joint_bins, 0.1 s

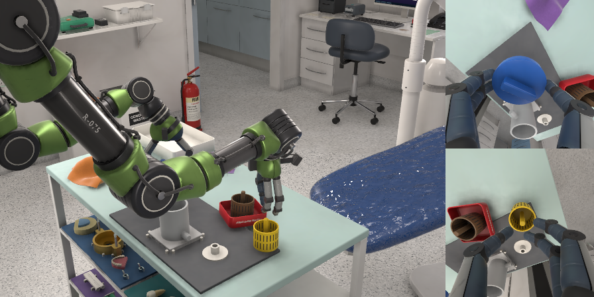R joints -2 24 73 37 -81 112, 642 -139 997, 0 0 -100, -36 -93 0, 24, tips 0 -19 146, 12 30 147, -12 13 146. L joints 1 7 97 26 -74 140, 565 187 1000, 0 0 -100, 78 -62 0, 78, tips 0 48 145, 12 -47 146, -12 -48 147. Torso joints 798. Base. Camera -121 -976 1665, 55 73 -42, 79 -61 -3

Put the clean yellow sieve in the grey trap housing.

128 127 125 128 131 126 36 128 128 128 128 126 128 128 128 128 128 128 128 128 128 128 128 128 128 128 128 128 128 128 128 128 128 128 128 128
